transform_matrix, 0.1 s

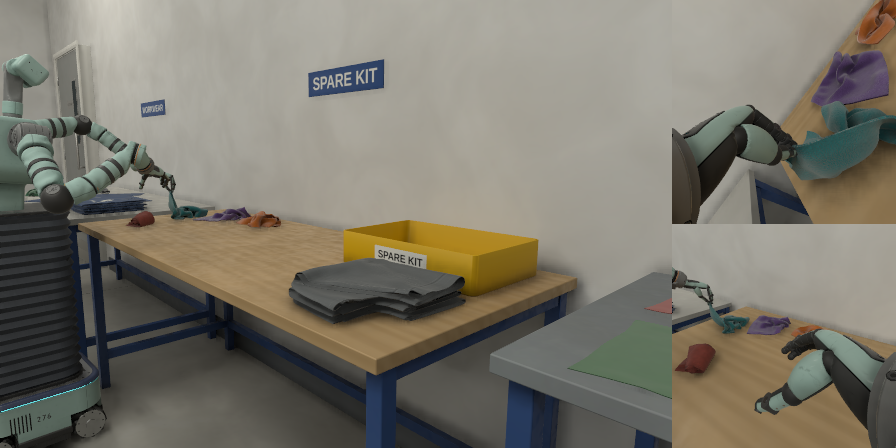R 404 -339 200, 4 64 -77, 100 2 7, 70, tips 12 -2 105, 18 81 105, 4 81 105. L 696 150 129, 27 -10 -96, -91 31 -29, 0, tips 13 -35 104, 18 -41 105, 4 -41 107. Base. Camera -340 -2166 349, 67 73 -16, 73 -68 0
right matrix: -0.061 0.997 0.038 0.404 0.768 0.023 0.640 -0.339 0.638 0.068 -0.767 0.200; gripper: 0.070; thumb: 0.012 -0.002 0.105; index: 0.018 0.081 0.105; middle: 0.004 0.081 0.105
left matrix: -0.321 -0.907 0.271 0.696 -0.947 0.306 -0.096 0.150 0.004 -0.288 -0.958 0.129; gripper: 0.000; thumb: 0.013 -0.035 0.104; index: 0.018 -0.041 0.105; middle: 0.004 -0.041 0.107
base: 0.000 0.000 0.000

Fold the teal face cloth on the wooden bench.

right matrix: -0.061 0.997 0.038 0.404 0.768 0.023 0.641 -0.339 0.638 0.069 -0.767 0.200; thumb: 0.013 -0.002 0.104
left matrix: -0.310 -0.916 0.253 0.698 -0.951 0.298 -0.085 0.142 0.002 -0.267 -0.964 0.153; thumb: 0.017 -0.064 0.089; index: 0.015 -0.023 0.096; middle: 0.004 -0.029 0.099
base: 0.000 0.000 -0.001
